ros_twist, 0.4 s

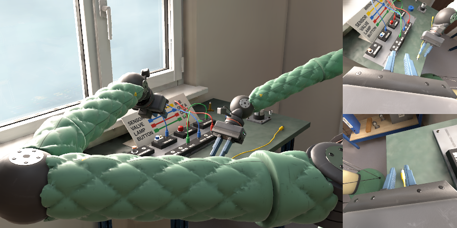R 621 23 63, -18 75 -64, 97 24 0, 24. L 710 202 235, 36 -68 -64, -88 -47 0, 24. Camera -236 844 666, 76 -55 -35, -59 -80 -2

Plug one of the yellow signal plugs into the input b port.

right_twist: {linear: {x: 0.000, y: 0.000, z: -0.057}, angular: {x: 0.00, y: 0.00, z: 0.00}}
right_gripper: {position: 0.024}
left_twist: {linear: {x: 0.000, y: -0.001, z: 0.001}, angular: {x: 0.00, y: 0.00, z: 0.00}}
left_gripper: {position: 0.024}
